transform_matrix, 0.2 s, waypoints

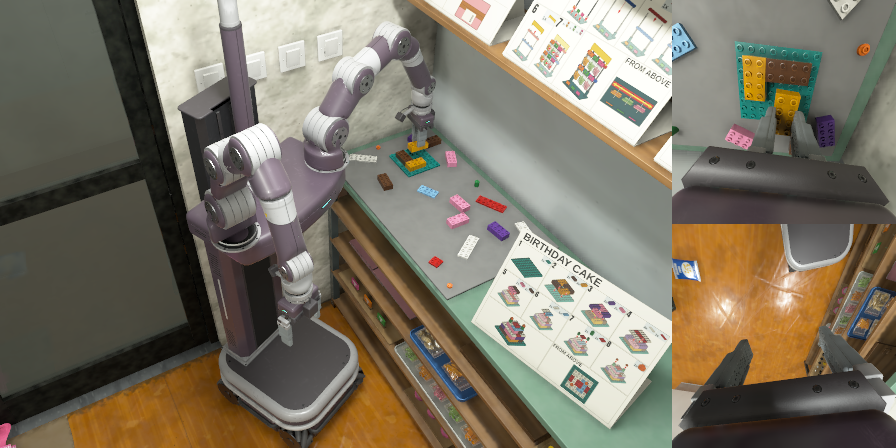R 325 -253 966, 0 0 -100, 0 100 0, 94. L 115 620 901, 1 0 -100, -87 49 -1, 25. Base. Camera 977 -924 2231, -44 56 -70, 79 61 -2
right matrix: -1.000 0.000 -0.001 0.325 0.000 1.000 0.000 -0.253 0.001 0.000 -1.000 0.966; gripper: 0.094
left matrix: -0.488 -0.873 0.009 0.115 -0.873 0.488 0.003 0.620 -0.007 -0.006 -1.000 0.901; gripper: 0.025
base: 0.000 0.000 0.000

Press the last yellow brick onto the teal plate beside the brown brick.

right matrix: -1.000 0.000 -0.001 0.326 0.000 1.000 0.001 -0.253 0.001 0.001 -1.000 0.965
left matrix: -0.423 -0.906 -0.001 0.101 -0.906 0.423 0.006 0.624 -0.005 0.003 -1.000 0.896; gripper: 0.015
base: 0.000 0.000 -0.001
